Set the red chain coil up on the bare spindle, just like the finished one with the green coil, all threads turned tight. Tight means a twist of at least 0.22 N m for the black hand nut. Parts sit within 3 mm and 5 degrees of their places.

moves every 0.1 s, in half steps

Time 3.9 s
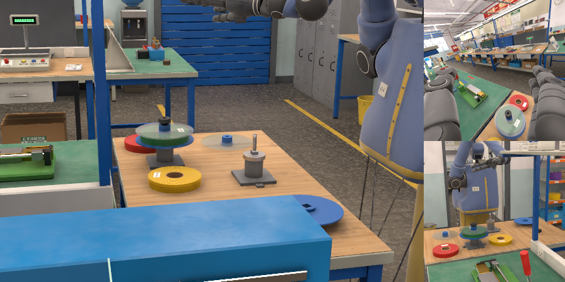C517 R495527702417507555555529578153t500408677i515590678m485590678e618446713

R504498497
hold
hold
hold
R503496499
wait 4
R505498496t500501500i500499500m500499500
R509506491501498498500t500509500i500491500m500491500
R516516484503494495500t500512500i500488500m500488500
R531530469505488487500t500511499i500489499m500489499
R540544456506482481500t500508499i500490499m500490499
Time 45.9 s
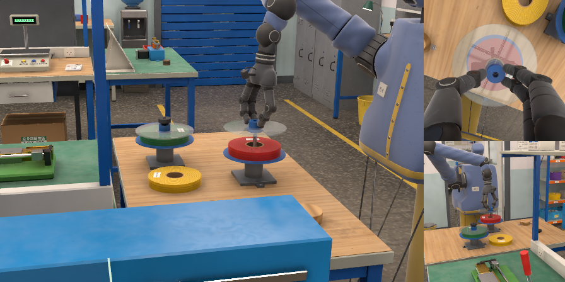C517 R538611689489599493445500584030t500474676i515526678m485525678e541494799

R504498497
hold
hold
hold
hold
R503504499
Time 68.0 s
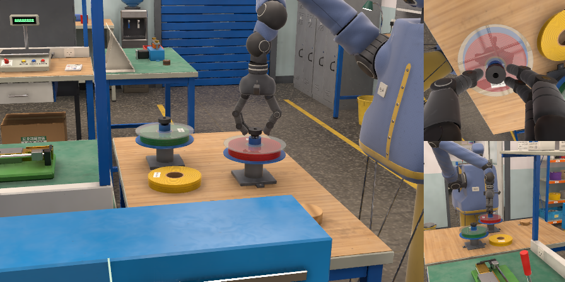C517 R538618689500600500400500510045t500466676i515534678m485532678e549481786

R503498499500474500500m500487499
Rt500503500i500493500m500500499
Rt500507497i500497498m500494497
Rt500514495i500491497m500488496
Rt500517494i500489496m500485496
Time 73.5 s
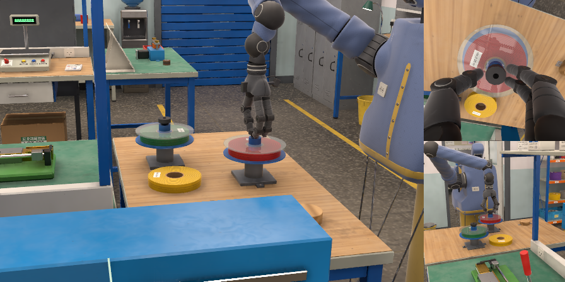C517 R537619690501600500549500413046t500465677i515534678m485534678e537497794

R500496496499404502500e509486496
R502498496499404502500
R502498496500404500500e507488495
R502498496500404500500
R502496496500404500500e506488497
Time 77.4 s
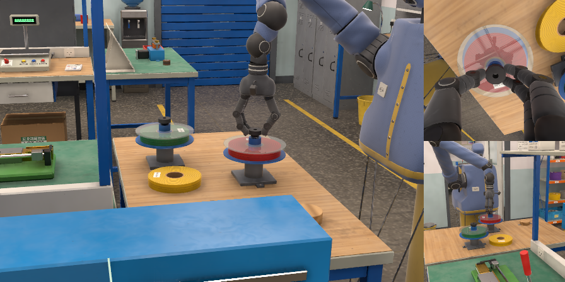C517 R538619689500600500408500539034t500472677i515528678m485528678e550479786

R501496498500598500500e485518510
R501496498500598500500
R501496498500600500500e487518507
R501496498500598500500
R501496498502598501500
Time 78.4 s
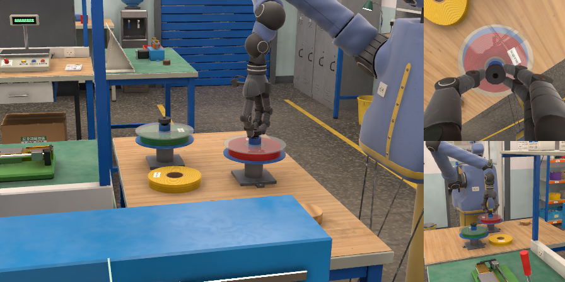C517 R537619689500600500560500580034t500472677i515528678m485528678e543489790

R500496500502596501500
R502496501502598501500
R502496501500598500500e490518510
R501496503500596500500
R501496503501596498500e491516509
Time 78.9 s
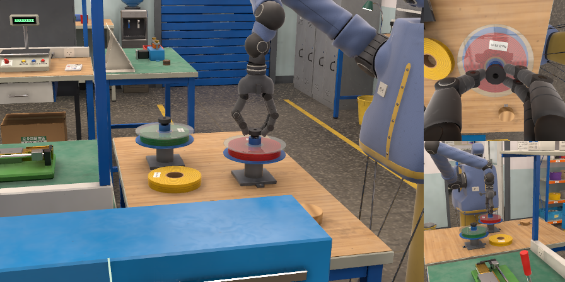C517 R537619689500600500600500502034t500472677i515528678m485528678e540493792

R502496501501598498500
R502496501502598501500
R504496502502596501500e492516507
R504496502500596500500
R504496502500596500500e493516508
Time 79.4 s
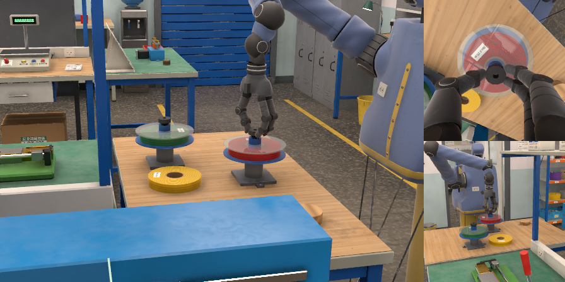C517 R537619690500600500570500429034t500472677i515528678m485529678e538497794

R504496502502596501500
R504496500502596501500e491514504
R504496500500598500500
R504496500500596500500e492516507
R503496499501596498500
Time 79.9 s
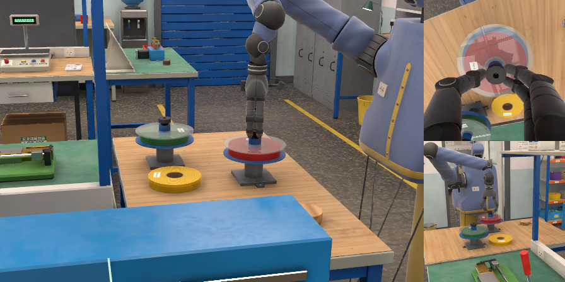C517 R538619690500600500479500402034t500472677i515529678m485529678e536501795

R503496499501598498500e494514503
R503496499502590501500t500514496i500488497m500487497
R503496499502556501500t500504499i500497499m500496499
R503496499500522500500t500499500i500501500m500501500
R502496501500506500500t500498500i500502500m500502500
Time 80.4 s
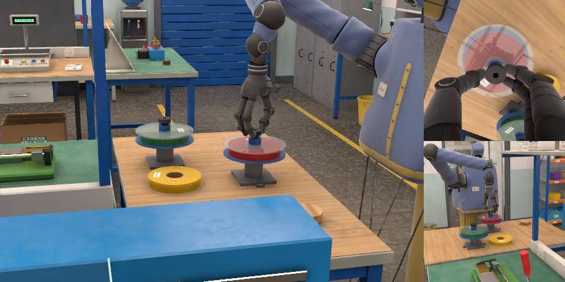C517 R538619690500600500426500433037t500471677i515530678m485530679e534503795

Rt500497500i500503500m500503500
Rt500495500i500504500m500504500
Ri500504500
Ri500502500m500501500
Ri500499499m500500499
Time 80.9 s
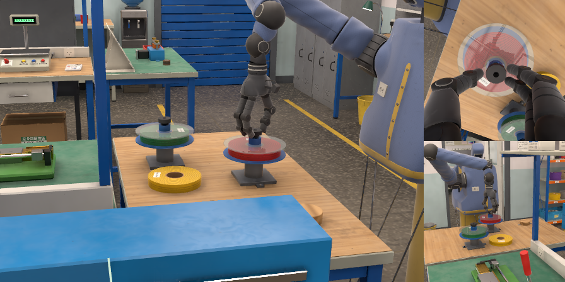C517 R538619690500600500426500433047t500465677i515535678m485534679e534503795

R504500497
Ri500499500
hold
hold
R501498498500484500500
R501498498500464500500e504496502
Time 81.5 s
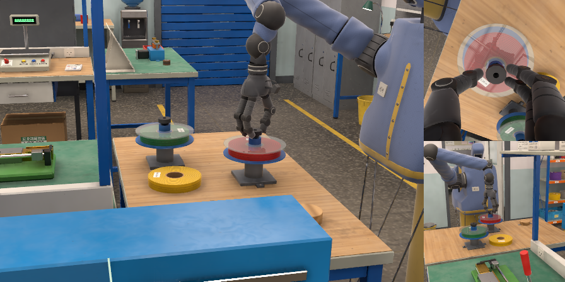C517 R538619690500600500427500432046t500465677i515534678m485534678e534503795

R501498498500438500500
R503496499500416500500e506490501
R500496500500406500500
R500496500500404500500e508488502
R501498498500404500500
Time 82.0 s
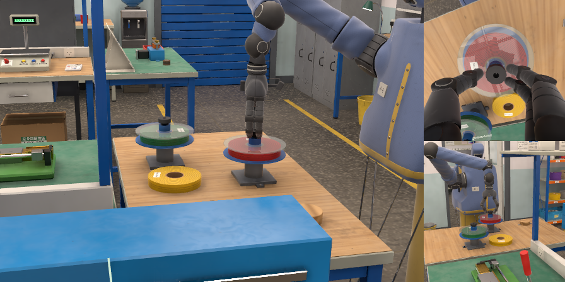C517 R537619690500600500495500400046t500465677i515534678m485534678e536500794

R501498498500402500500e507488499
R499498497500402500500
R499496497499404502500e507488499
R500498496499404502500
R502498496500404500500e506488497
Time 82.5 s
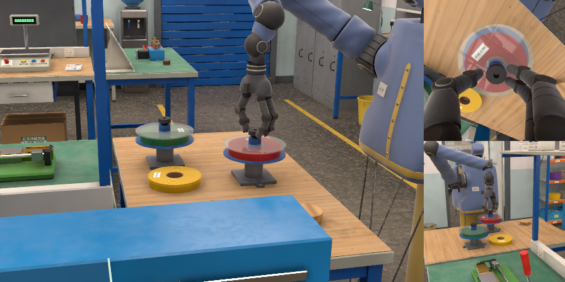C517 R537619690500600500569500428046t500465677i515534678m485534678e538496793

R502498496500404500500
R502496496500404500500e508488498
R502498496500404500500
R502498496500402500500e509486496
R505498496500404500500
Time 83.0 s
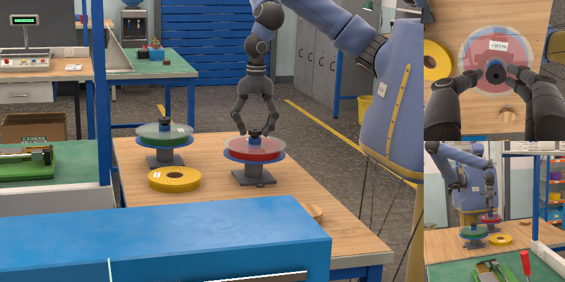C517 R536619689500600500598500519046t500465677i515534678m485534678e541492791

R505496496500404500500e509486496
R505496496500402500500
R504496497498404499500e508486498
R504498497498404499500
R504498497499404502500e509486496
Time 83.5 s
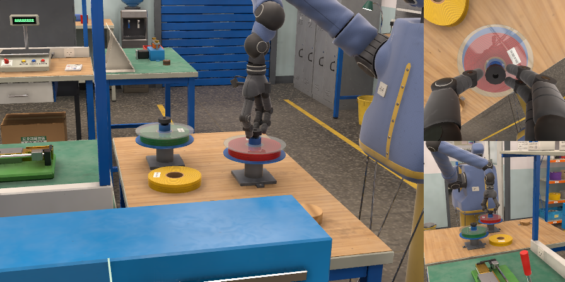C517 R537619689501600500546500589046t500465677i515534678m485534678e543488789

R506498497499404502500
R505496498500404500500e511486497
R504498500500404500500
R504498497500404500500e511486497
R504498497500404500500
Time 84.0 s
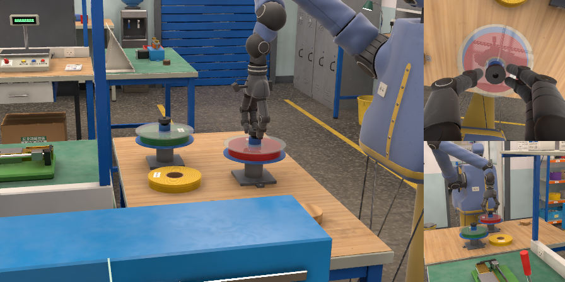C517 R538619689500600500459500591046t500465677i515534678m485534678e546483787

R504496500500404500500e511486497
R504496500498404499500
R504496502500402500500e511486497
R504498502500402500500
R504498500500412500500t500506500i500495500m500495500e512486495
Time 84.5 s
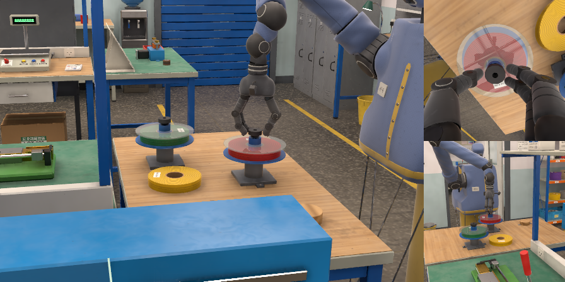C517 R538619689500600500405500532046t500465677i515534678m485534678e550479785

R503498499500444500500t500513500i500488500m500488500
R503498499500478500500t500513500i500488500
Rt500502499i500499500m500500499
R503498499500500500500t500509496i500494497m500495498
Rt500516493i500488495m500489496
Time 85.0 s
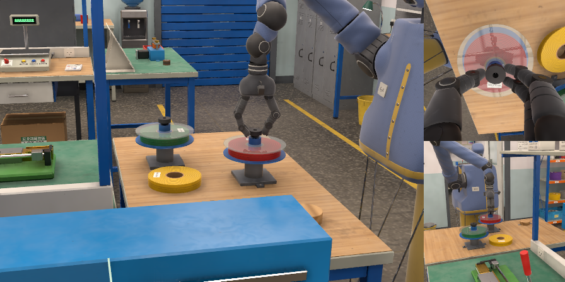C517 R538619689500600500400500498037t500470678i515530679m485529678e551477785

Rt500521492i500484495m500485496
R503496499500504500500
R501496498500516500500i500484495m500485495
R502496496500536500500
R502496496500564500500m500485496e490512506
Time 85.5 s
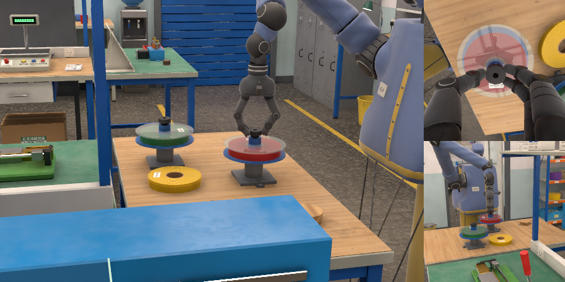C517 R538619689500600500401500511034t500472677i515529678m485528678e550478785

R502496496500586500500
R502496496500596500500
R500496496500596500500e486518508
R499496497502596501500
R499496497502598501500
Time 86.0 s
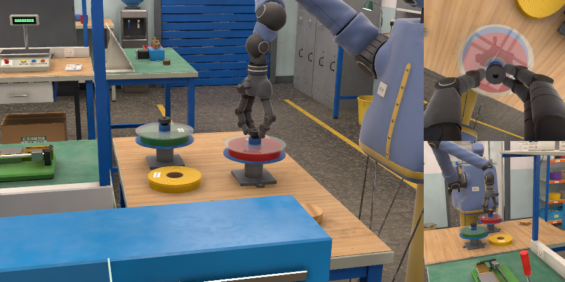C517 R538619689500600500443500582034t500472677i515528678m485528678e547482786

R499498497500598500500e484520512
R498496499500596500500
R500496500500596500500
R500498500502598501500e488520509
R500498500502596501500
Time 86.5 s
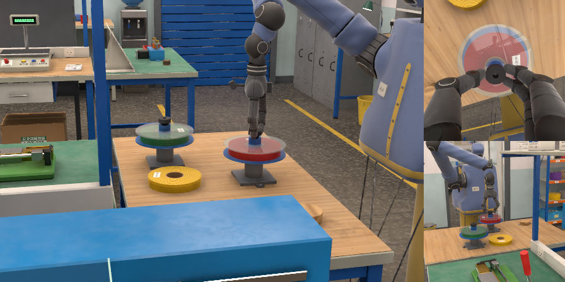C517 R537619689500600500530500595034t500472677i515528678m485528678e543487789

R500496500502596501500e489516508
R500496500500596500500
R500498500500598500500e490516510
R502498501502598501500
R502496501502596501500
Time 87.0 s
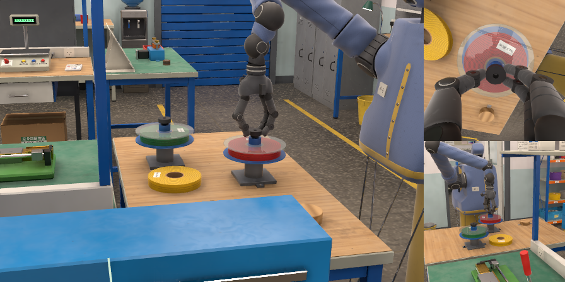C517 R537619689500600500593500536034t500472677i515528678m485528678e541491791

R502498501502596501500e488518509
R502498501500596500500
R504496502500596500500e493516510
R504498502502598501500
R504498502502598501500e491514504
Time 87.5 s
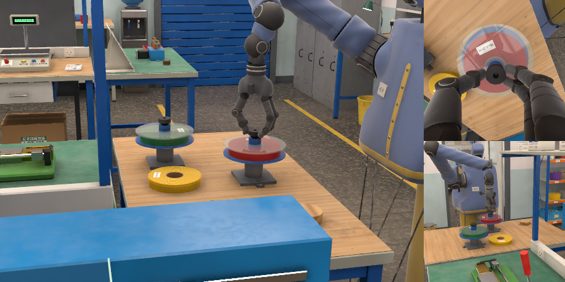C517 R537620690500600500586500449034t500472676i515529678m485529678e538496793

R504496502500598500500
R504498500500598500500e492518507
R504498500503596499500
R504496500503596499500e492514502
R504498500500596500500
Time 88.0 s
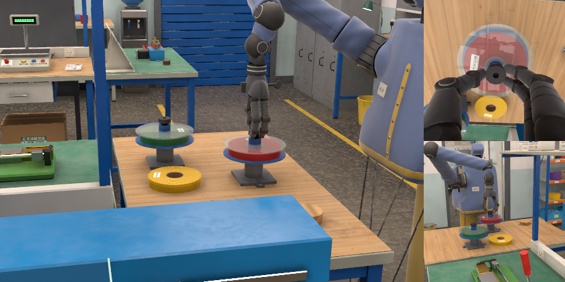C517 R537620690500600500512500401034t500472676i515529678m485529678e536499794

R505498498500596500500e492516507
R505498498502598501500
R504498497503596499500e491514500
R504498497501586498500t500513496i500489497m500490497
R503498499500552500500t500503499i500497499m500498499
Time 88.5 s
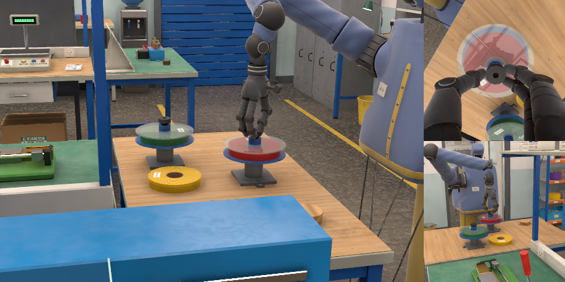C517 R538620690500600500432500426034t500472677i515529678m485528678e534503795

R503498499500520500500t500499500i500501500m500501500
Rt500498500i500502500m500502500
Rt500497500i500503500m500503500
R503498499502500501500t500496500i500504500m500504500
hold
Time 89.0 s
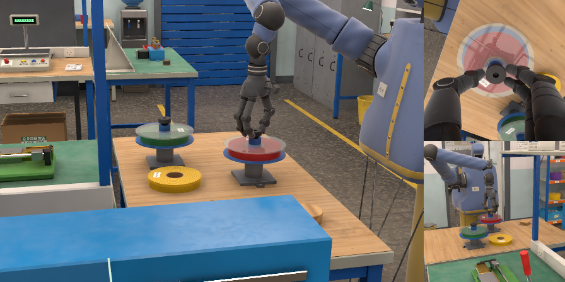C517 R538620690500600500426500433042t500468677i515533678m485532678e534504795

R504496497500500500500t500497500i500501500m500501500
R504496497500496500500
R503498499500482500500
R501498498500460500500e504496502
R500498500500434500500
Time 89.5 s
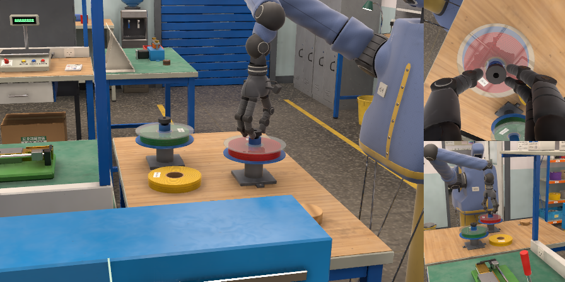C517 R538620690500600500436500423047t500465677i515534678m485534678e534503794

R501496498500414500500e506490501
R501498498500404500500
R501498498500402500500e506488501
R500498500500404500500
R501496498500404500500e506488501
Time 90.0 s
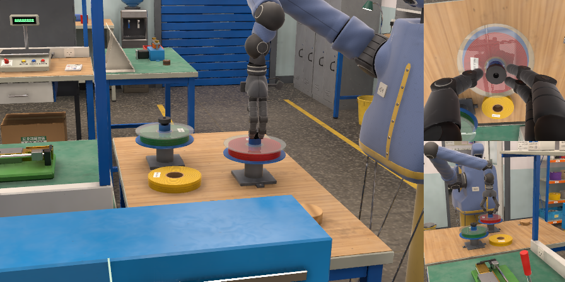C517 R537620690500600500517500401047t500465677i515534678m485534678e536499794

R501498498500404500500
R500498496500404500500e506488497
R500498496500402500500
R500496496499402502500e510486499
R502498496497404501500
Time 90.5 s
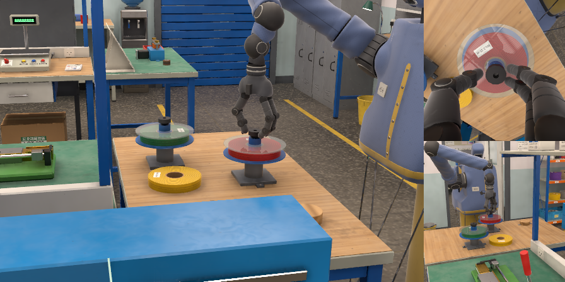C517 R537620690500600500588500452047t500465677i515534678m485534678e538495792

R502498496500404500500e508486498
R502498496500404500500
R502496496500404500500e507486495
R504496497500404500500
R505498496500402500500e507486495
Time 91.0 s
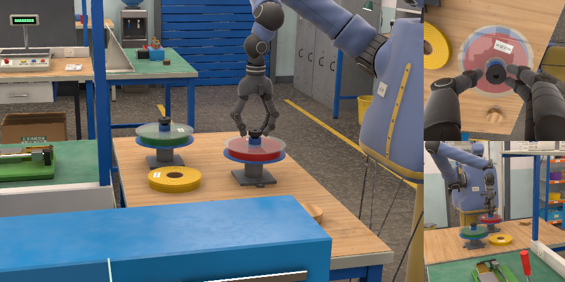C517 R536620689500600500595500531047t500465677i515534678m485534678e541491791

R505498496500404500500
R505496496499404502500e511486497
R504498497499402502500
R504498500500404500500e508486498
R505496498500404500500
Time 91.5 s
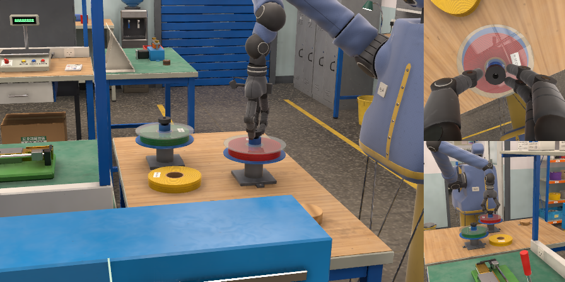C517 R537620689500600500526500597047t500465677i515534678m485534678e544487788

R506496497500404500500e511486497
R505498498500404500500
R503498499500402500500e511486497
R503498499500404500500
R504498500500404500500e511486497
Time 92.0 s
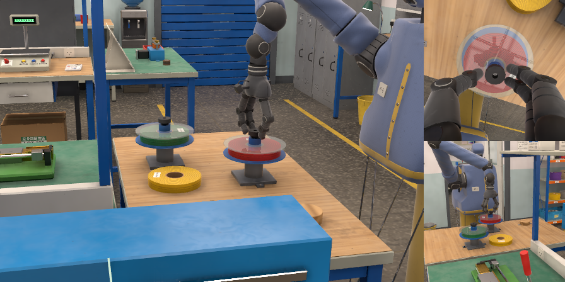C517 R537620689500600500448500585047t500465677i515534678m485534678e547482786

R504498500498404499500
R504496500500404500500e511486497
R504496502500404500500
R503496499500416500500t500507500i500493500m500493500e510486494
R503498499500452500500t500512500i500488500m500488500
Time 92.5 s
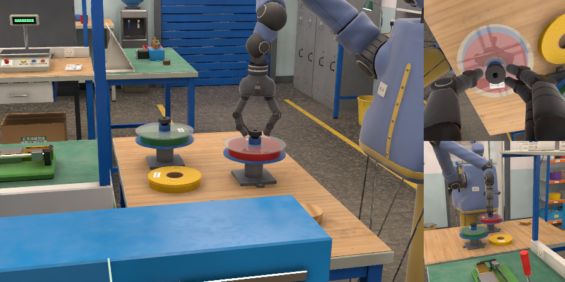C517 R538620689500600500400500506044t500466677i515533678m485532678e550478785

R503498499500482500500t500512500i500488500m500488500
Rt500502499i500499499m500499499
Rt500509496i500494497m500494497
Rt500517493i500488495m500488495
Rt500519492i500486495m500485495
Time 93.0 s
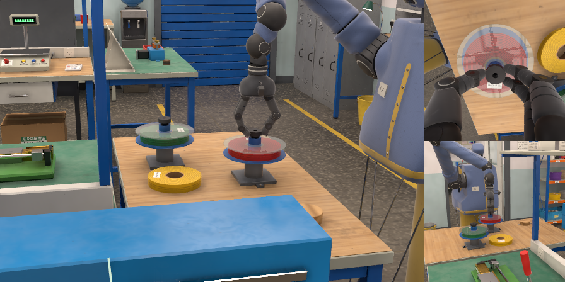C517 R538620689500600500400500498035t500471677i515528678m485528678e551478785

R503496499500506500500t500520493i500485496m500484496
R503496499500520500500
R504496497500542500500
R502498496500568500500m500484495e490514506
R502498496500588500500
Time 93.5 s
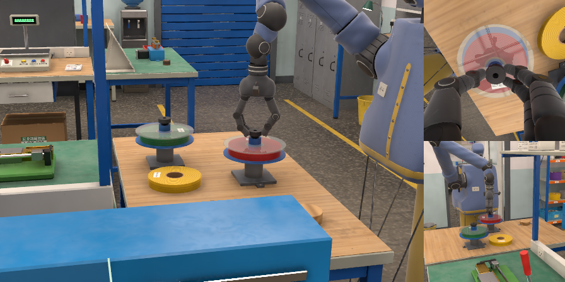C517 R538620689500600500404500528034t500472676i515528678m485528678e550479785

R502496496500594500500
R502496496500596500500e485520508
R501498498500596500500
R499498497500596500500e486518508
R499496497500596500500
